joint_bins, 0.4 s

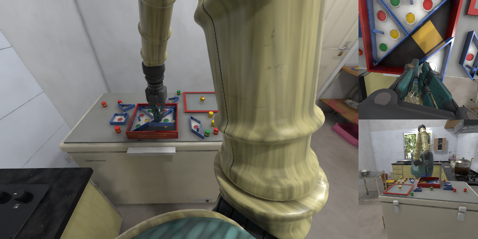R joints 163 -2 -16 126 11 -39 29, 562 -337 978, 0 0 -100, -80 -61 -1, 11. Torso joints 528. Base. Head -43 40. Camera 113 -59 1386, 57 -52 -64, -68 -74 0

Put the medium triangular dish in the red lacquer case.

125 132 125 132 127 135 125 1 128 128 128 128 128 128
